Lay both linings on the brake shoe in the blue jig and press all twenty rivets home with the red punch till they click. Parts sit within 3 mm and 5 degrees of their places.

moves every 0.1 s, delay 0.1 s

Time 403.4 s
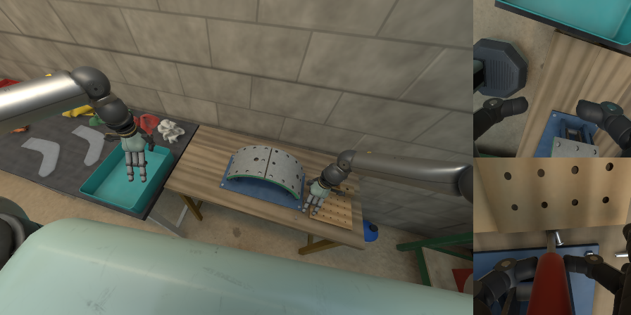C556 R586699325495600501469499405019t500479629i523579645m500516631r477584643e620574281 L412640344500600500506500600046t500533629i523397629m500469631r477398630e365554291 E510556

R499499498
R498499496
R498499495
R498499495
hold
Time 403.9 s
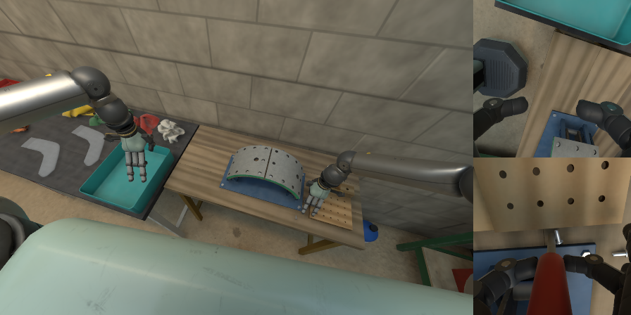C556 R585699324495600501469499405019t500479629i523579645m500516631r477584643e620574280 L412640344500600500506500600046t500533629i523397629m500469631r477398630e365554291 E510556

hold
hold
R502499500
R504499500
R504499498
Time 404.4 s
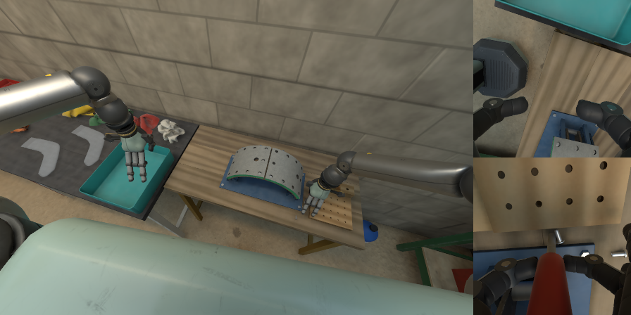C556 R585700324495600501469499405019t500479629i523579645m500516631r477584643e620574280 L412640344500600500506500600046t500533629i523397629m500469631r477398630e365554291 E510556

R503499496
R500499495
R498499495
R498499496
hold
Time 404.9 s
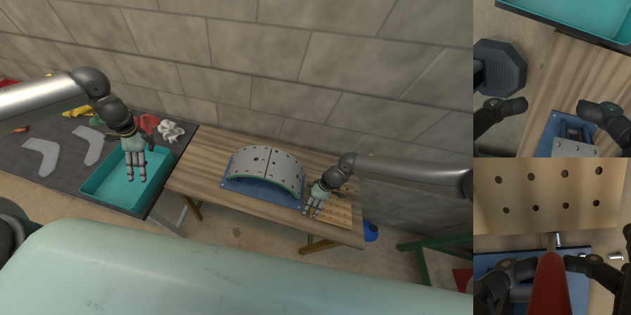C556 R585699322495600501469499405019t500479629i523579645m500516631r477584643e621574279 L412640344500600500506500600046t500533629i523397629m500469631r477398630e365554291 E510556

hold
Rt500505497i500501499m500492496
R500497499
R500489501
R502479504500501500500i500498500
